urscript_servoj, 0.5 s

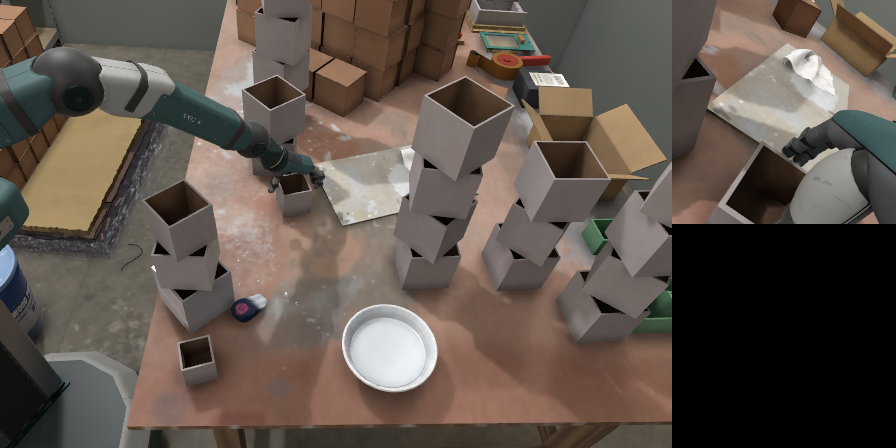R joints -58 71 62 10 18, 426 640 853, -15 11 -98, 72 70 -3, 94, tips 15 -8 124, 21 101 126, 4 102 125. Torso joints 711. Base. Camera 831 -154 1709, -23 63 -74, 91 42 8
servoj([-1.0182, 1.2359, 1.0814, 0.1808, 0.3130])
rq_move(5)
set_thumb([0.015, -0.008, 0.124])
set_index([0.021, 0.101, 0.126])
set_middle([0.004, 0.102, 0.125])
set_torso([0.711])
set_base([0.000, 0.000, 0.0000])

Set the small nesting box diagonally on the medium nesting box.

servoj([-1.0185, 1.2387, 1.0764, 0.1846, 0.3129])
rq_move(77)
set_thumb([0.016, 0.006, 0.124])
set_index([0.021, 0.087, 0.125])
set_middle([0.004, 0.085, 0.125])
set_base([0.000, 0.000, 0.0004])
